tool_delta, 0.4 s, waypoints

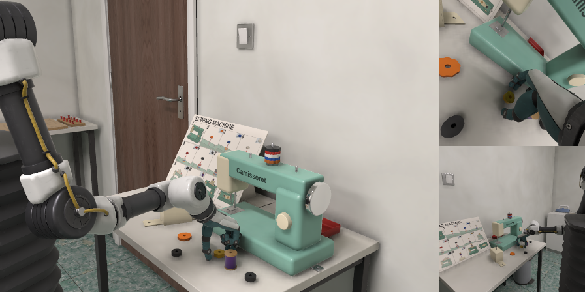R 3 543 1013, 1 100 0, 78 0 62, 55, tips 15 11 125, 24 82 126, 6 82 125, -10 40 65, -22 40 58. Base. Camera 559, 0 24 97, 100 -1 0

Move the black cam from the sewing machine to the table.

R500500488500500500501t500500500i500501500m500501500r500500502l500500501 B500500500
